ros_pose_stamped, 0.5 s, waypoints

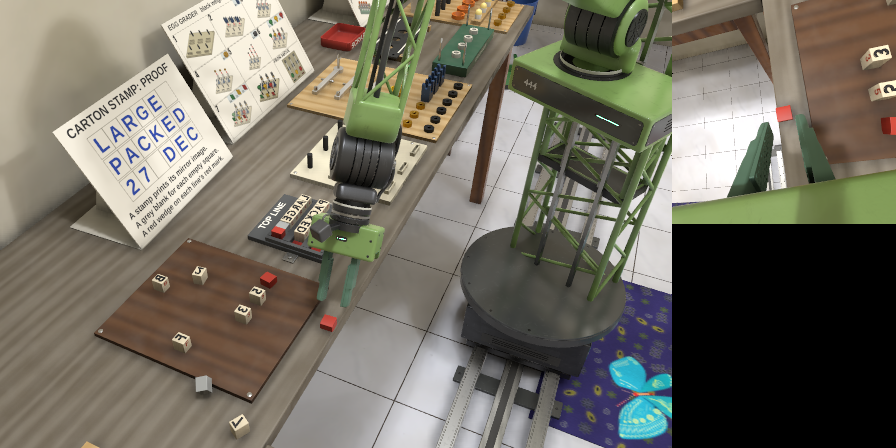R 911 143 859, 45 28 -85, 53 -85 0, 30. Base. Camera 1324 701 1611, -46 -61 -64, -80 60 0
pose: {position: {x: 0.9106, y: 0.1433, z: 0.8591}, orientation: {x: -0.924, y: -0.264, z: -0.266, w: 0.076}}
gripper: {position: 0.0300}
base: {forward: 0.0000, left: 0.0000, turn_left: 0.000}

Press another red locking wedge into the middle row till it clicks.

pose: {position: {x: 0.9185, y: 0.1474, z: 0.8268}, orientation: {x: -0.919, y: -0.280, z: -0.265, w: 0.081}}
base: {forward: 0.0000, left: -0.0001, turn_left: 0.000}
